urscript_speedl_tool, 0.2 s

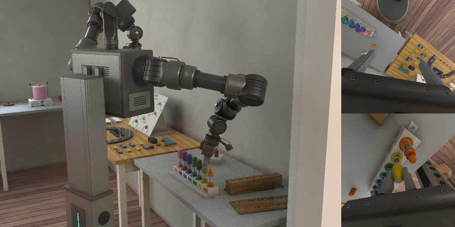R 144 622 1695, -25 97 8, -32 0 -95, 24. L -184 233 2049, 0 100 0, -73 0 68, 110. Base. Camera 734, 0 21 98, 100 2 0

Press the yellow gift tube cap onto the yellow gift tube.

speedl(in_tool([0.001, 0.000, 0.002, -0.01, -0.01, 0.01]), a=5) # right
rq_move(168) # right
speedl(in_tool([0.000, 0.000, 0.000, 0.00, 0.00, 0.00]), a=5) # left
rq_move(0) # left
set_base([0.000, 0.000, 0.00])
